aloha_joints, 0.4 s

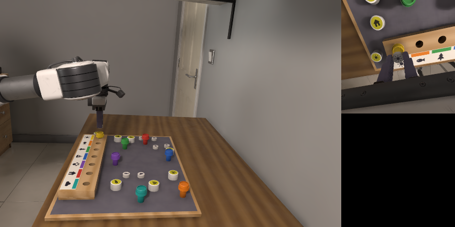R joints 37 102 -88 116 -79 86 -87, 649 162 101, 1 0 -100, -25 -97 0, 21. Torso joints 602. Base. Camera 478 -851 459, 41 87 -28, 91 -41 9
[0.647, 1.787, -1.537, 2.023, -1.374, 1.505, -1.514, 0.19, 0.602, 0.000, 0.000, 0.000]

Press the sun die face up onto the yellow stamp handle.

[0.650, 1.772, -1.552, 2.025, -1.389, 1.492, -1.517, 0.00, 0.602, 0.000, 0.000, 0.000]
